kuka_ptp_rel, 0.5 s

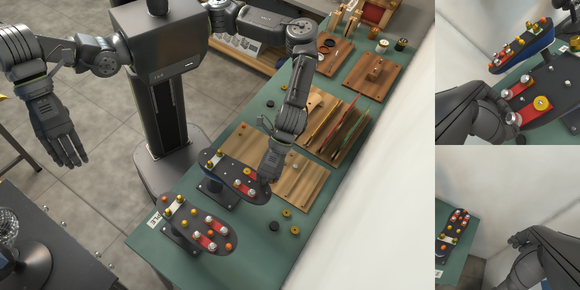R joints 6 122 24 100 -64 75 -158, 433 -368 477, 0 0 -100, 100 0 0, 81, tips 13 -10 103, 18 89 104, 3 90 105, -11 90 102, -24 88 86. L joints 101 27 -104 79 108 -48 -12, 601 33 199, -1 2 -100, -51 86 2, 8, tips 12 -26 104, 13 -55 106, 6 -37 54, -8 -33 49, -18 -33 44. Torso joints 662. Base. Camera 891 -315 1015, -47 30 -83, 52 85 2

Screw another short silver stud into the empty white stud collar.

R: PTP_REL {A1 -0.06, A2 -0.07, A3 -0.08, A4 0.16, A5 -0.12, A6 -0.15, A7 0.09}
L: PTP_REL {A1 10.76, A2 -13.65, A3 -13.27, A4 5.00, A5 -23.21, A6 -18.36, A7 83.12}
L: GRIP(12.4)
L: SET_thumb({thumb_x 0.5, thumb_y 3.2, thumb_z 0.1})
L: SET_index({index_x -0.1, index_y -3.2, index_z 0.2})
L: SET_middle({middle_x 0.0, middle_y 1.0, middle_z 2.9})
L: SET_ring({ring_x 0.1, ring_y 0.5, ring_z 1.7})
SET_torso({t1 1.1})
